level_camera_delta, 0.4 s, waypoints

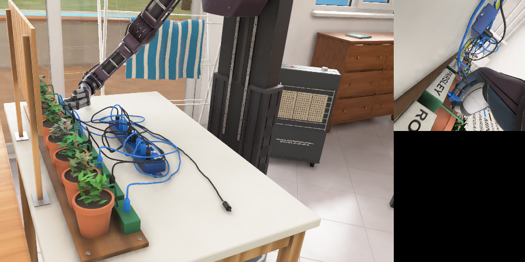R -398 469 1197, -69 11 -72, 72 -1 -69, 11, tips 12 27 105, 20 50 105, 5 50 105, -8 34 53, -18 33 48. Base. Camera 536, 4 40 92, 100 -9 0

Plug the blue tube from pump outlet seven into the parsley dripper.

R504506504500500500489t501506499i500498499m500497499r500500498l499500499 B500500500
